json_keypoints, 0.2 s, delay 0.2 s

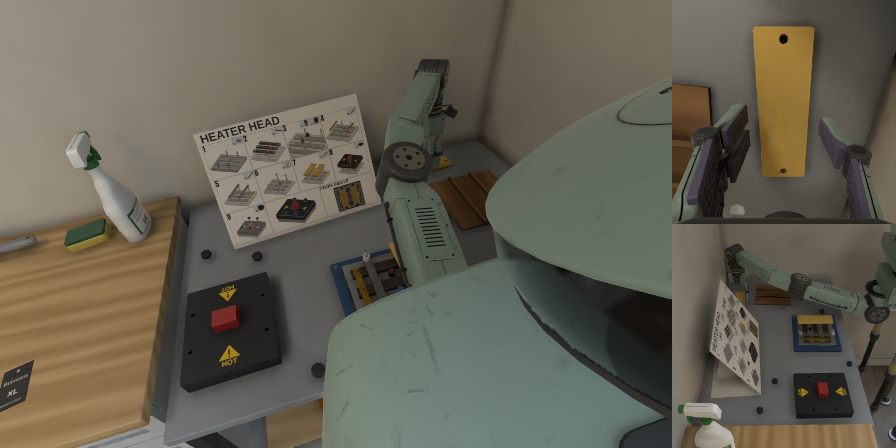R 870 -239 894, 0 0 -100, 100 7 0, 66. Base. Camera 106 176 1459, 71 -10 -69, -25 -96 -11
{"arm": {"points": [869.2, -238.7, 1013.6, 826.6, -242.1, 893.4, 912.7, -235.9, 893.7]}, "base": [0.0, 0.0, 0.000]}

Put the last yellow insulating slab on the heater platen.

{"arm": {"points": [869.1, -238.4, 990.2, 826.5, -242.0, 870.1, 912.6, -235.0, 870.4]}}
